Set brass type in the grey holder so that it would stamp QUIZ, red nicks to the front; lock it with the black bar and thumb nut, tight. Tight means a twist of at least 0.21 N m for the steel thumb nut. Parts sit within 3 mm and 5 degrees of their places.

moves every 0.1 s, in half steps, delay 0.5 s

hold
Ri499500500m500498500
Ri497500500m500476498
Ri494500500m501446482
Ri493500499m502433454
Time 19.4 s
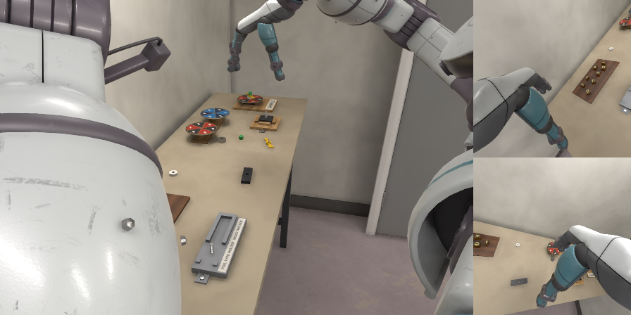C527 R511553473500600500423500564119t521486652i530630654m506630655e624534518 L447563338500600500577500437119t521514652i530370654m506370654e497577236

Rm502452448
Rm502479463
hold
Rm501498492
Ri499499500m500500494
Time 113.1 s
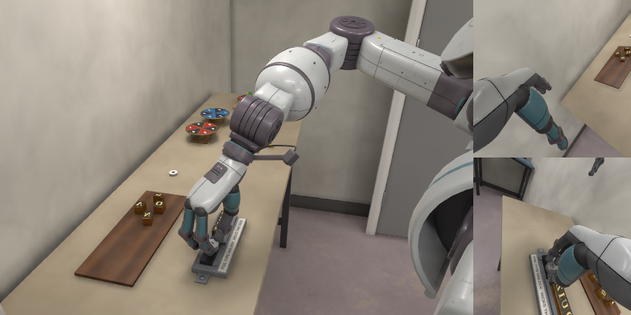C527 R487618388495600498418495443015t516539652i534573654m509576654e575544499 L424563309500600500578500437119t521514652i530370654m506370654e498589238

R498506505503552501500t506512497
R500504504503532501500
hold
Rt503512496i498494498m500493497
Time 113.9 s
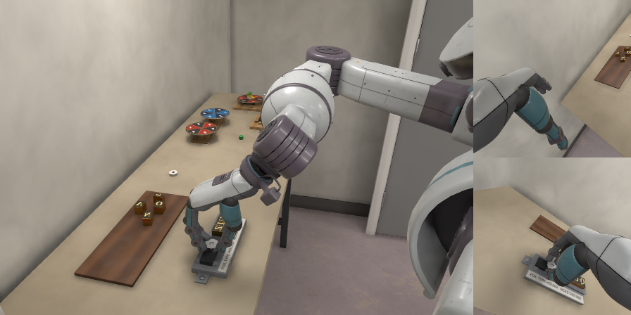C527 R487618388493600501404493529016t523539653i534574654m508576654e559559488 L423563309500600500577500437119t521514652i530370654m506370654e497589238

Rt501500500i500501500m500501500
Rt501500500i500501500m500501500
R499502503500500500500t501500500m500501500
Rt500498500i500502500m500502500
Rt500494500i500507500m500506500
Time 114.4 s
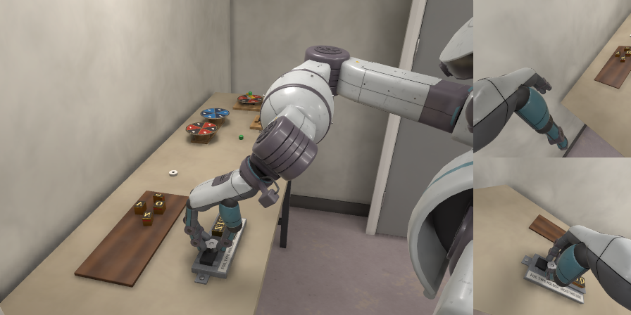C527 R487618388493600502405493530017t522538653i534575654m508576654e559558488 L423563309500600500578500437119t521514652i530370654m506370654e497590238

Rt499494500i499509500m501506500
Rt499496500i499507500
Rt499500500i499502500
hold
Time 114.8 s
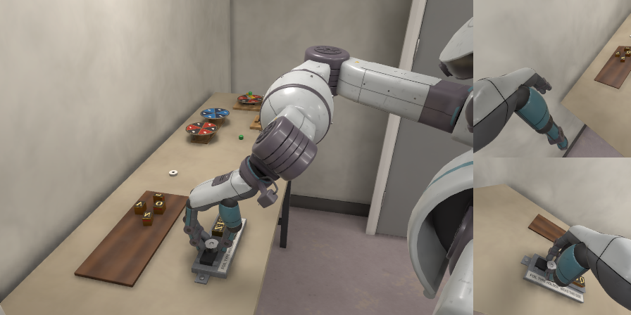C527 R487618388494600502405493531020t523536653i535577654m508578654e558558487 L423563309500600500577500437119t521514652i530370654m506370654e497590238

R500498500
R500486500e502486499
R500468500e503472496
R504442503
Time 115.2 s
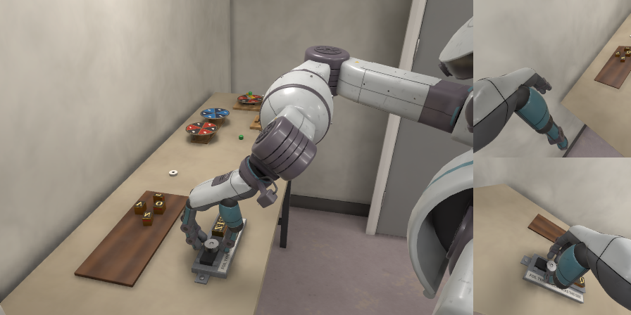C527 R487619388494600502405493531033t522531653i533585654m509584654e559558488 L423563309500600500578500437119t521514652i530370654m506370654e497590238

R508420507
R518408522e528450519
R529408537499500498500e542448532
R542418555e559456543
R552432565500500496500e571470553 Le502500499
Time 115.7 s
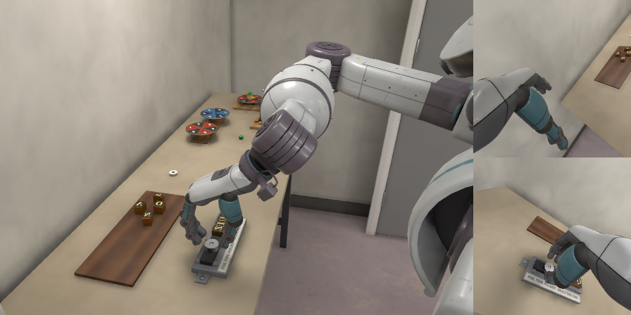C527 R487614388494600502405493531032t522532653i533584654m509584654e559556487 L423563309500600500578500437119t521514652i530370654m506370654e498589238

R560448575500500496500e580484562
R565466581499500494500e588496564
R564478584499500494500e594500563
R564488584e601504562
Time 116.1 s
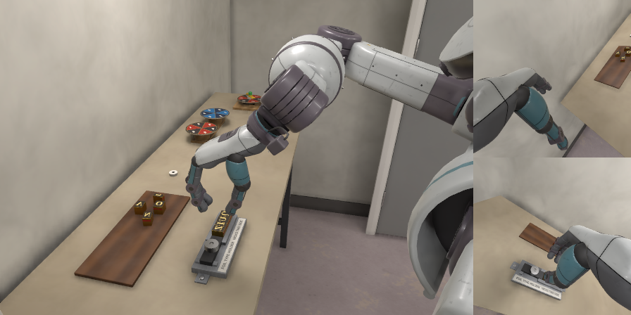C527 R491596394494600502405494531032t522532653i533584654m509584654e564546491 L423563309500600500577500437119t521514652i530370654m506370654e498590238

R561500576499500494500e595514556
R552504565e585514546
R539510547
R525512534
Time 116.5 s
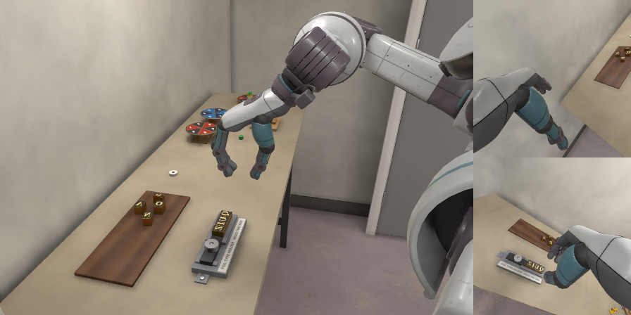C527 R505586411497600501405497531032t522532653i533584654m509584654e586542506 L423563309500600500577500437119t521514652i530370654m506370654e498589238

R514510518501500497500
R504504507
hold
R500500500
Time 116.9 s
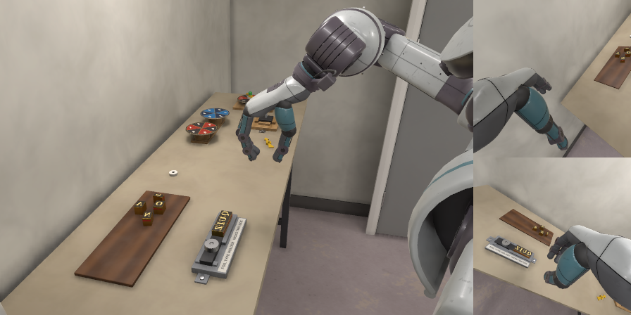C527 R516586423499600500405499531032t522532653i533584654m509584654e600544514 L423563310500600500578500437119t521514652i530370654m506370654e498590238

hold
hold
hold
hold
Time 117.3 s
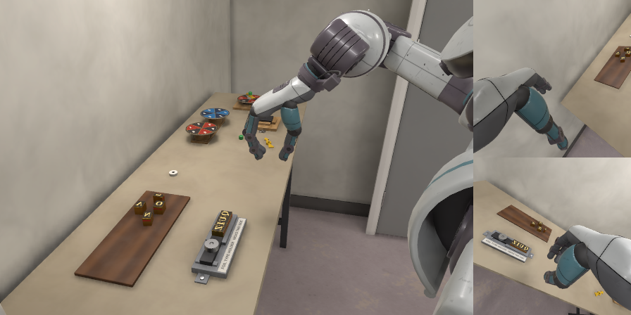C527 R518587427500600500405500531032t522532653i533584654m509584654e606547517 L423563309500600500578500437119t521514652i530370654m506370654e498589238

hold
hold
hold
hold
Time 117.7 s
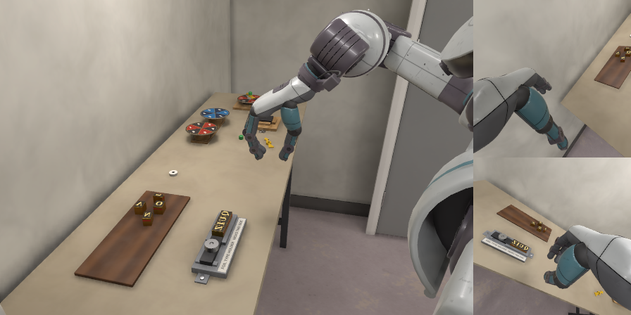C527 R519587427500600500405500531032t522532653i533584654m509584654e606546517 L423563309500600500578500437119t521514652i530370654m506370654e498589238

hold
hold
hold
hold
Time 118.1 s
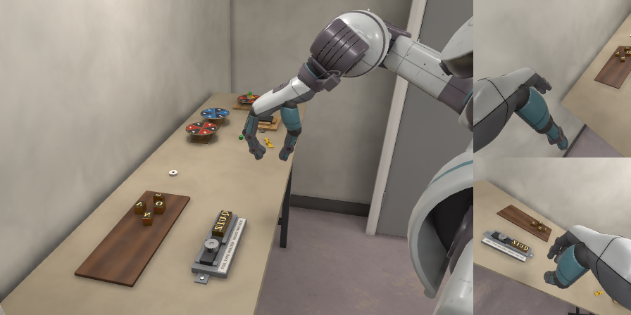C527 R518587427500600500405500531032t522532653i533584654m509584654e606546517 L423563309500600500578500437119t521514652i530370654m506370654e498589238

done
